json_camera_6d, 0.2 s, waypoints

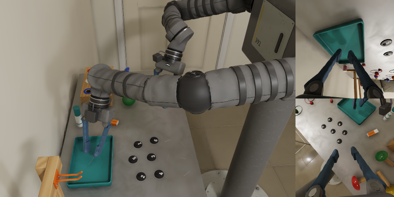R 42 11 974, -28 94 21, -84 -34 41, 44. L -188 176 895, -18 95 24, 92 25 -29, 22. Camera 758, 0 -76 -65
{"right": {"position": [0.042, 0.011, 0.974], "rotation": [-0.456, 0.062, -0.888, -0.845, -0.344, 0.410], "gripper": 0.044}, "left": {"position": [-0.188, 0.176, 0.895], "rotation": [0.334, -0.173, 0.926, 0.925, 0.250, -0.287], "gripper": 0.022}}

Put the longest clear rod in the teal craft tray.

{"right": {"position": [0.042, 0.011, 0.974], "rotation": [-0.457, 0.062, -0.887, -0.844, -0.344, 0.410], "gripper": 0.044}, "left": {"position": [-0.186, 0.138, 0.871], "rotation": [0.338, -0.175, 0.925, 0.925, 0.243, -0.292], "gripper": 0.040}}
